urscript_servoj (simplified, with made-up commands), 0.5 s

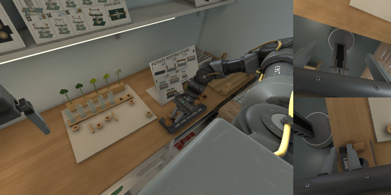R joints 90 83 -124 106 -43 21 -155, 348 -446 1004, 4 54 -84, 100 -7 0, 22. L joints 145 12 -113 121 -51 41 -157, 380 75 1349, 0 0 -100, 0 -100 0, 110. Torso joints 918. Base. Head -40 46. Camera 112 -52 1615, 53 -45 -72, -64 -77 0
right: servoj([1.5667, 1.4459, -2.1721, 1.8435, -0.7439, 0.3704, -2.6977])
right: rq_move(204)
left: servoj([2.5376, 0.2013, -1.9707, 2.1154, -0.8882, 0.7131, -2.7389])
left: rq_move(0)
set_torso([0.918])
set_base([0.000, 0.000, 0.0000])
set_head([-0.6985, 0.8045])

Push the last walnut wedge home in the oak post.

right: servoj([1.5807, 1.5301, -2.1498, 1.9385, -0.7947, 0.3309, -2.7041])
left: servoj([2.5369, 0.2004, -1.9717, 2.1134, -0.8885, 0.7134, -2.7405])
